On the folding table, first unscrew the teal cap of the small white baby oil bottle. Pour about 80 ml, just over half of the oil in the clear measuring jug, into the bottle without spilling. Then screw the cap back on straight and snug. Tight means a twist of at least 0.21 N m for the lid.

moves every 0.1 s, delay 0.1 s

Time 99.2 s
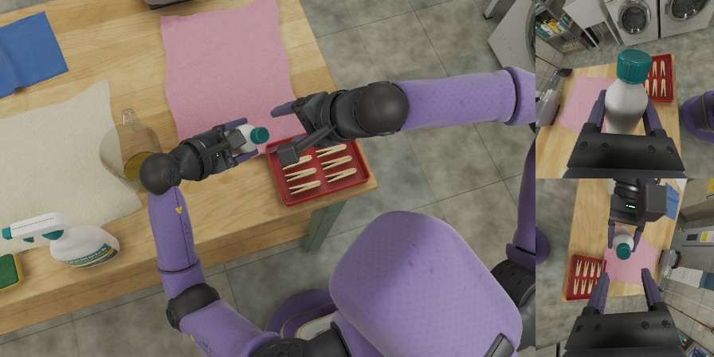C571 R509664326440577523445440558046e594627312 L494690333569548555534546418046e473694259

R526501507508489497500 L509525489494500485500
R519501505506492498500 L509526489494500485500
R511500501503496498500 L508525489494501485500e514512494
L508525488494501484500
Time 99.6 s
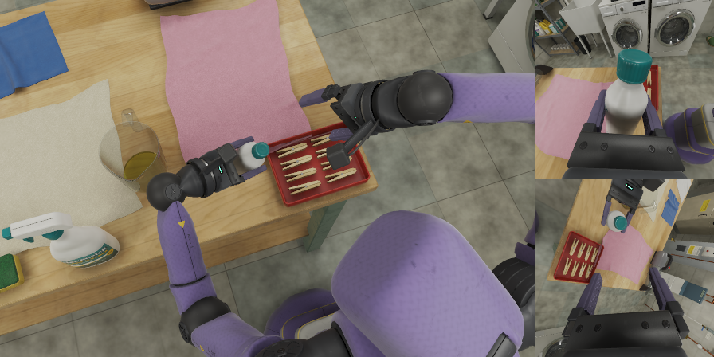C571 R521664329439576523435436540068e606630311 L497701329578535551543529414046e477701253

L508527488493500484500
L507528489493500485500
L507533490494500487500
L506538491495500489500
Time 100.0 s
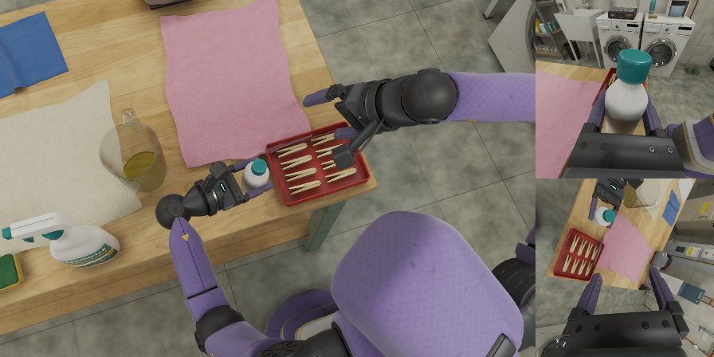C571 R522664329440577523434436540068e606630311 L500714324586519548547509412046e483705250

L504538495497500493500
L502534498
L501522499
L501509498500500501522
